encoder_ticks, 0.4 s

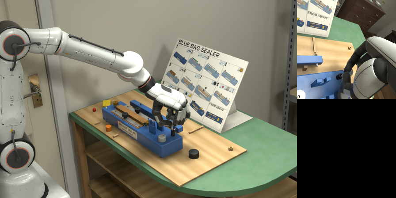R joints 8 2 118 -45 35 47, 607 -128 107, 1 -1 -100, 80 -61 2, 0, tips 24 56 154, 26 79 156, 9 64 89, -14 61 79, -31 60 72. Torso joints 457. Base. Camera -321 -1293 960, 52 73 -44, 80 -60 -5
2142,2076,3388,1535,2450,2579,0,24,56,154,26,79,156,9,64,89,-14,61,79,-31,60,72,457,0,0,2048

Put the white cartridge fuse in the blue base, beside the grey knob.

2140,2079,3386,1532,2450,2584,0,25,58,152,27,75,154,9,64,89,-14,61,79,-31,60,72,457,0,0,2048
